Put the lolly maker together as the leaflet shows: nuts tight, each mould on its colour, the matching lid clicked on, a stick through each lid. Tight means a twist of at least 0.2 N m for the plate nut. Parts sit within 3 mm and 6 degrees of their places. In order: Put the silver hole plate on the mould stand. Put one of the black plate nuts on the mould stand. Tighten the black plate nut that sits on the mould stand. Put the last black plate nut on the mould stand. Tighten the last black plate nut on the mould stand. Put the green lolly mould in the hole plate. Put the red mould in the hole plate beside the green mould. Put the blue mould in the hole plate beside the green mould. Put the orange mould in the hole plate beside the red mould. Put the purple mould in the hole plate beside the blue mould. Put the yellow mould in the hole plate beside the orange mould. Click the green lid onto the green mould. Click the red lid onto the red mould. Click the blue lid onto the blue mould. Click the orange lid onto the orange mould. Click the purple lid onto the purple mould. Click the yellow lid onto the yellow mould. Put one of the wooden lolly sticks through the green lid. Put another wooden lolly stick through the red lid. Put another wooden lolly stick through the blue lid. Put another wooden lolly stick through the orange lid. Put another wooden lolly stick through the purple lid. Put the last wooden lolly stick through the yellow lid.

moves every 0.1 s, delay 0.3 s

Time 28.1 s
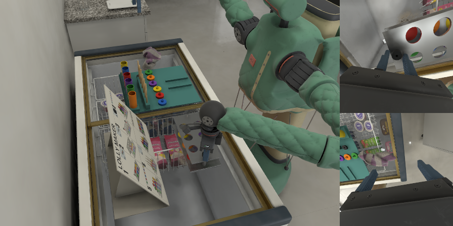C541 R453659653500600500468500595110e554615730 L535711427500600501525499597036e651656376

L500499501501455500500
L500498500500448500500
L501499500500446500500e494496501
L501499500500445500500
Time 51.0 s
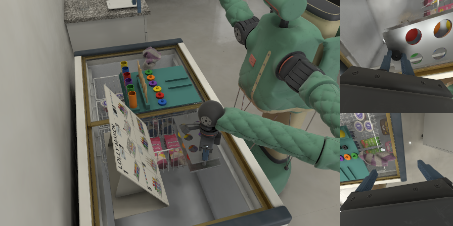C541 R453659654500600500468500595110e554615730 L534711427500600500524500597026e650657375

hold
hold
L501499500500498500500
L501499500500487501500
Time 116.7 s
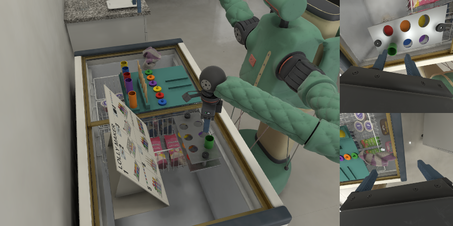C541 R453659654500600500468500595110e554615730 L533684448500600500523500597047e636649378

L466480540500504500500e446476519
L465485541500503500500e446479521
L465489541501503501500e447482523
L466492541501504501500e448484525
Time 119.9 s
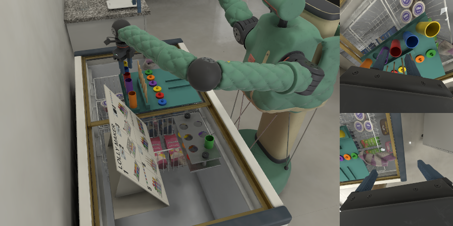C541 R453659654500600500468500595110e554615730 L446695550500600500553500585047e533636456

L501505499
L501511499
L501519499
L501522499
L502519499
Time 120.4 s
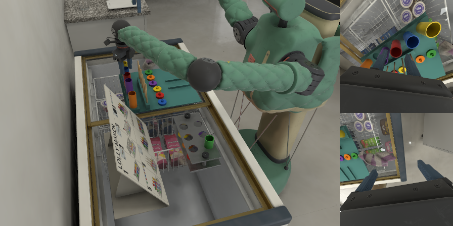C541 R453659654500600500468500595110e554615730 L446697549500600500553500585047e532636456

L502512499
L502505499
hold
hold
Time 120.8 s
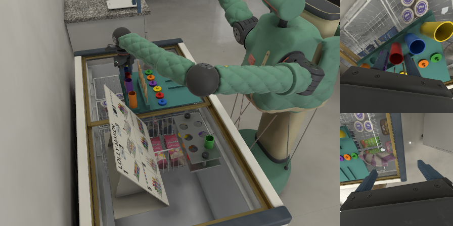C541 R453659654500600500468500595110e554615730 L446705549500600500553500585047e531641455

L501498500
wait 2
L501498499500500500460
L501498499500500500460
L502498499500500500460
L502498500500500500490e497502506
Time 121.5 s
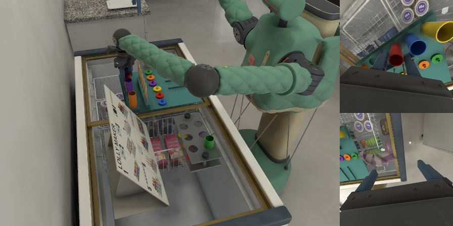C541 R453659654500600500468500595110e554615730 L446706549500600500553500585047e531642455

L501495500500500500490e497500507
L501489500500500500490
L502479499500500500490
L502468499
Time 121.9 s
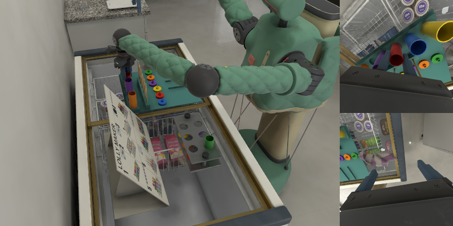C541 R453659654500600500468500595110e554615730 L446706549500600500553500585034e531641455

L502456498
L503448496500499500500e504480508
L506444492500497500500e507477505
L510444487500496500500e510477500
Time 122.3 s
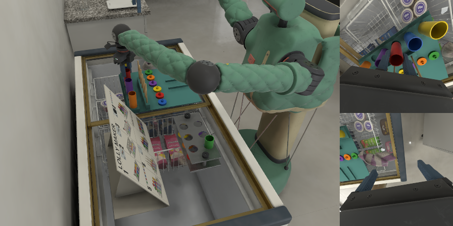C541 R453659654500600500468500595110e554615730 L446696549500600500553500585033e533636456

L516449479500495500500e513480491
L521454471500494500500e517483483
L526464463500494500500e521488474
L530476457500494500500e524494467
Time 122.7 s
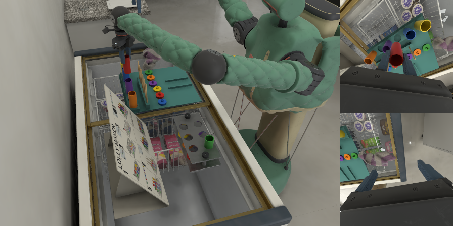C541 R453659654500600500468500595110e554615730 L449674545500600500549500587033e539625453

L533488455500495499500e526498463
L534495453500495499500e528502461
L535501452500496499500e529506460
L534505453500496500500e529509462
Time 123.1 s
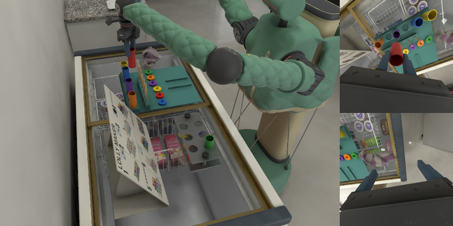C541 R453659654500600500468500595110e554615730 L459662530499600500542500591033e551620438

L534507452500496500500e531511462
L534509452500497499500e532512463
L534509453500497499500e533513465
L533510453500497500500e534514467
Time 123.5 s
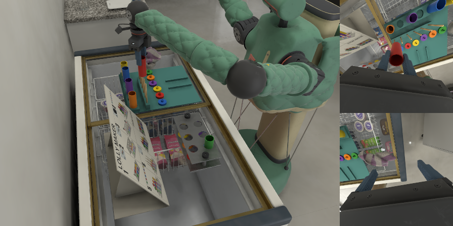C541 R453659654500600500468500595110e554615730 L473663510499600500536500593033e566622419

L533511454500496500500e535516468
L533511454500496499500e536516470
L533512454500497499500e536517472
L533512454500497500500e538518473
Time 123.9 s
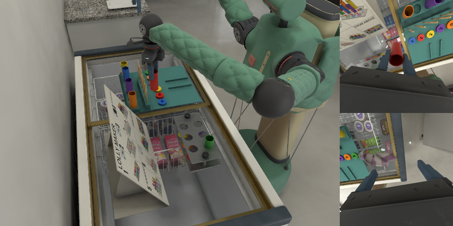C541 R453659654500600500468500595110e554615730 L485667493500600500532500595033e578625407

L533512454500496500500e540519474
L533513454500496500500e540520477
L533515454500496500500e541521479
L533515454499496500500e542521480
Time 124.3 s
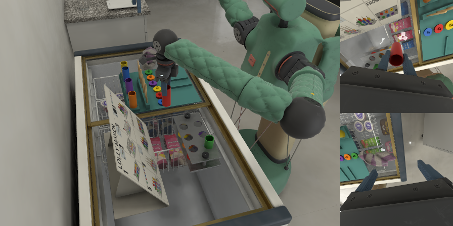C541 R453659654500600500468500595110e554615730 L500673471500600500527500596033e601634391

L532517455499495499500e540521483
L532520457500494499500e542523484
L527523463500494500500e535523488
L521525472500496500500e526520491
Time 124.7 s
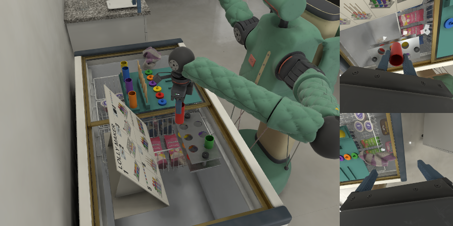C541 R453658654500600500468500595110e554615730 L513679452500600500521500598033e620642382

L512522483e514513495
L506515492500499500500
L502508498
L501502500
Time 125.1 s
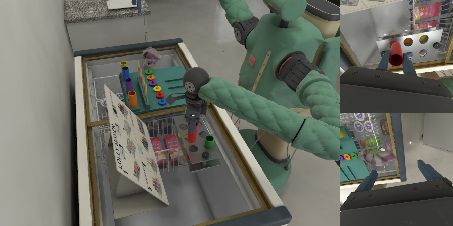C541 R453658654500600500468500595110e554616730 L522688439500600500514500599033e631649378

hold
hold
L501504500
L501510500
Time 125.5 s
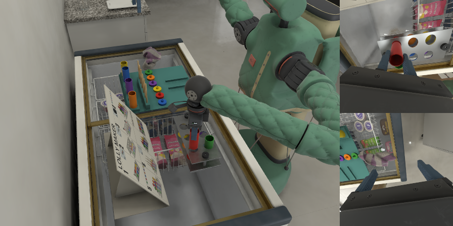C541 R453659654500600500468500595110e554615730 L523693437500600500514500599033e634651378

L501515500
L501516500
L501522500
L502525500
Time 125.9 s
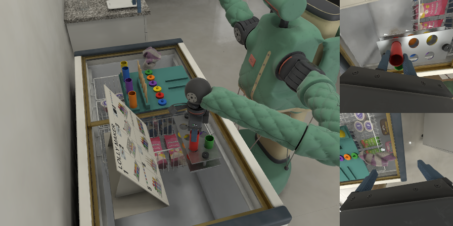C541 R453659654500600500468500595110e554615730 L523696437500600500513500599033e634652377

L502520500
L501513500
L501505500
hold
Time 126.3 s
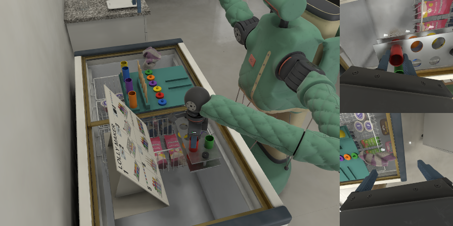C541 R453659654500600500468500595110e554615730 L523706437500600500514500599033e634656377

hold
L501499499500500500514
hold
hold
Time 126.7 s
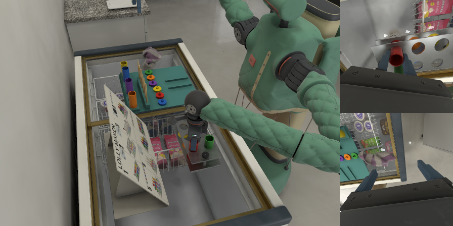C541 R453659654500600500468500595110e554615730 L523708437500600500514500599033e634657376

L501499500
L501495500
L501489500e495493502
L500478501
L500467503500501500500
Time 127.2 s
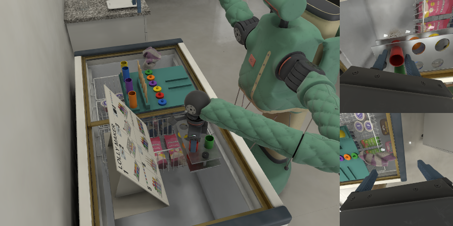C541 R453659654500600500468500595110e554615730 L523708437500600500514500599047e634657376

L496459508500503500500
L490453517500505500500e476477508
L483453526500506500500
L478455534500506500500
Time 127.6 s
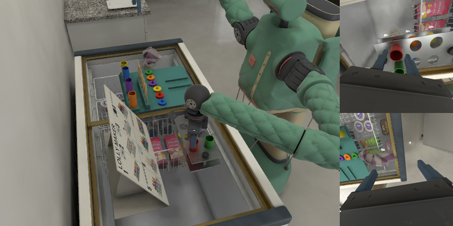C541 R453659654500600500468500595110e554615730 L523698438500600500515500599047e632652378

L476463539500505500500
L474470543500505500500e452474520
L472477545500505500500e451475522
L471482547500504500500e449478525
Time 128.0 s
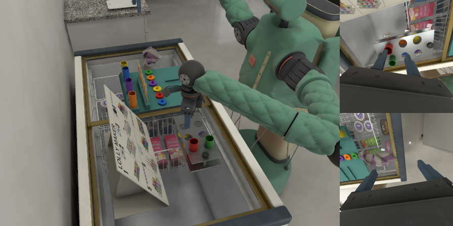C541 R453659654500600500468500595110e554615730 L516682447500600500522500598047e623644381

L471487547500503500500e450483526
L470490548500504501500e450485528
L469493548501504501500e450487530
L469495548501503500500e450489532
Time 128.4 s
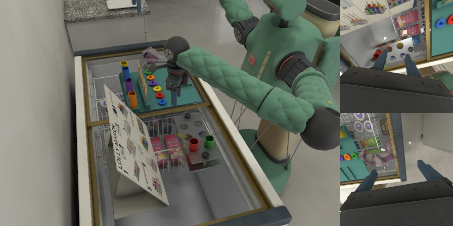C541 R453659654500600500468500595110e554615730 L504671466501600500528500596047e604633390

L470496548500503500500e451492534
L470495549500503501500e452492537
L470496548500503501500e454494538
L469496549501503501500e454495541
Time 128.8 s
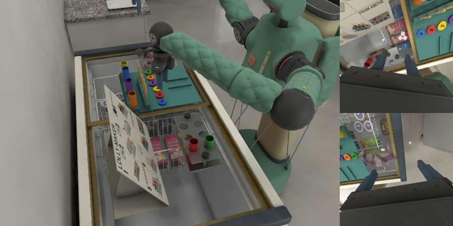C541 R453659654500600500468500595110e554615730 L491669487501600500533500594047e585627402

L470497548501503501500e456497542
L470496548500504501500e457499544
L470496548500504501500e458500546
L469496548500504501500e460500549
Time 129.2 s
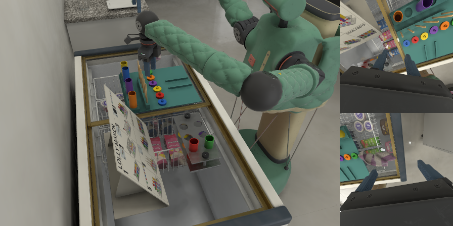C541 R453659654500600500468500595110e554615730 L476667510501600500537500593047e563622422

L470496547500503501500e463501550
L470497548500504500500e463504553
L469499549500505500500e465506554
L469503549501506501500e466509555
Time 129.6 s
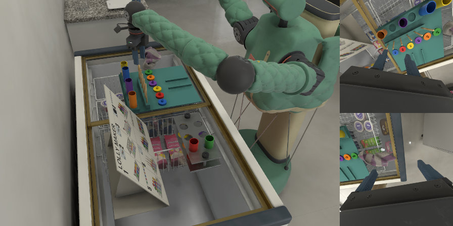C541 R453659654500600500468500595110e554615730 L463666531500600500543500590047e548621441

L471510545501505501500
L476517538500505501500
L483528528500504501500
L490541517
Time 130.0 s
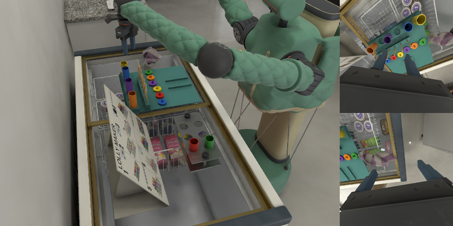C541 R453659654500600500468500595110e554615730 L452667549501600500548500588047e538621457

L495546506e487526508
L499544501e489524504
L501534501e491520504
L502523500
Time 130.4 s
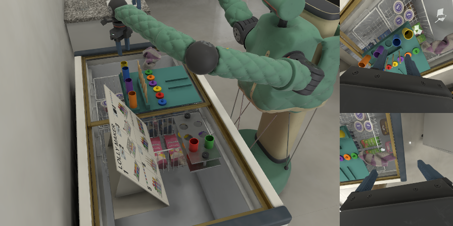C541 R453659654500600500468500595110e554615730 L443681562501600500553500585047e529631469

L502511500
hold
hold
hold
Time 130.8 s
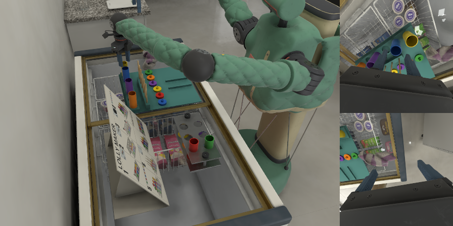C541 R453659654500600500468500595110e554615730 L443694562500600500553500585047e528636468

hold
L501504499
L501511499
L501519499
L501523499
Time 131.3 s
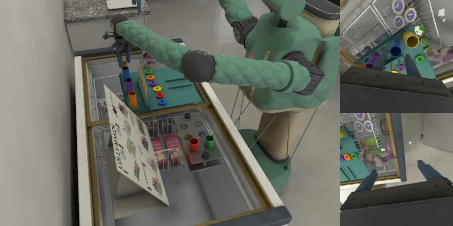C541 R453659654500600500468500595110e554615730 L443695563500600500553500585047e528636468

L502519499
L502511499
L502504499
hold
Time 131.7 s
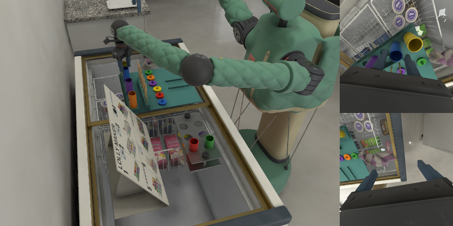C541 R453659654500600500468500595110e554615730 L443703562500600500553500585047e527640467

hold
L501499499500500500460
L501499499500500500460
L501498500500500500460
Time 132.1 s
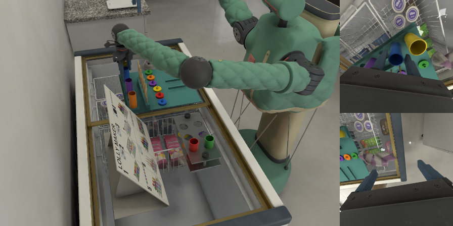C541 R453659654500600500468500595110e554615730 L443706562500600500553500585047e526642466

L501498500500500500465
L501497500
L501492499
L502484499
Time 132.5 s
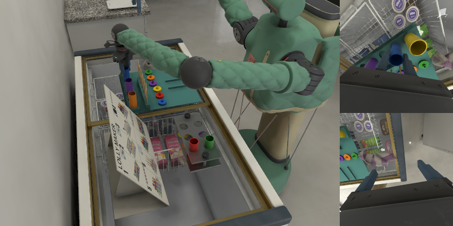C541 R453659654500600500468500595110e554615730 L443706562500600500553500585034e526642467

L502473499e500491508
L503463497e502485508
L507452494500499500500
L511446489500498500500
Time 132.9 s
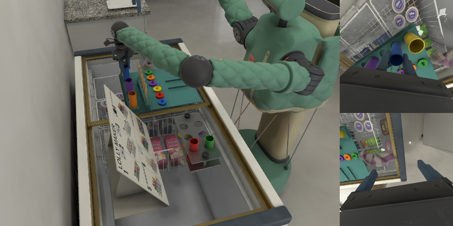C541 R453659654500600500468500595110e554615730 L443701562500600500553500585034e527639467

L514445485500497500500
L518447480500497500500e513478491
L523453475500497500500e516479484
L528459469500497500500e519483476
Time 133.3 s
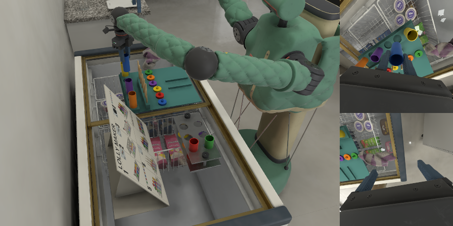C541 R453659654500600500468500595110e554615730 L446680558500600500550500586034e532629464

L533472463500497500500e521490467
L537483459500498500500e524495462
L539494456500498499500e526500458
L539501456500498499500e526504458
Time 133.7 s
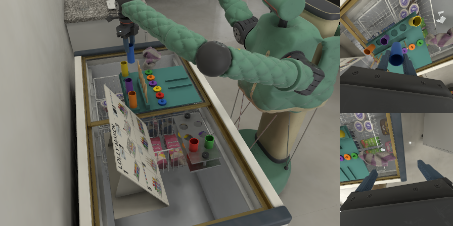C541 R453659654500600500468500595110e554615730 L457664546499600500547500588034e542620452

L539506457500497499500e527507458
L539508458e528509460
L538509458500498499500e529511461
L539509456500498499500e532512461
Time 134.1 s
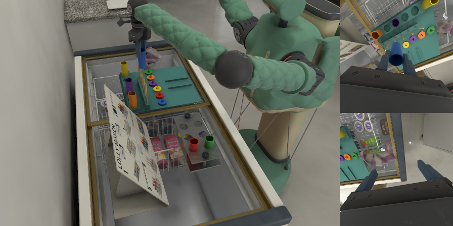C541 R453659654500600500468500595110e554615730 L472664528499600500544500590034e555619432

L539510456500498499500e533513462
L539510457500498500500e535514464
L538510458500498500500e536514466
L539511457e538516467
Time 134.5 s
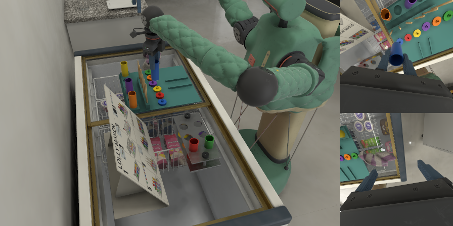C541 R453659654500600500468500595110e554615730 L488668510500600500541500591034e570623414

L538510457500498499500e539516469
L538511457e541518470
L539511457500498500500e544519471
L538511458500497500500e543520474
